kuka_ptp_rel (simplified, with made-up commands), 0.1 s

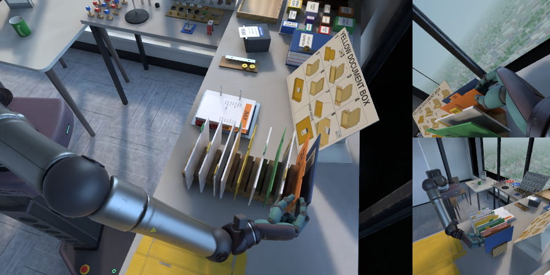R joints 29 78 16 63 -64 -49 110, 798 -80 197, 51 85 -14, 86 -51 2, 7, tips 15 36 124, 24 58 125, 6 58 125, -9 40 66, -21 39 60. Torso joints 891. Base. Camera 589 -329 882, -4 54 -84, 100 5 -2

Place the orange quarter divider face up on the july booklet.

GRIP(7.6)
SET_middle({middle_x 0.0, middle_y 0.0, middle_z 1.0})
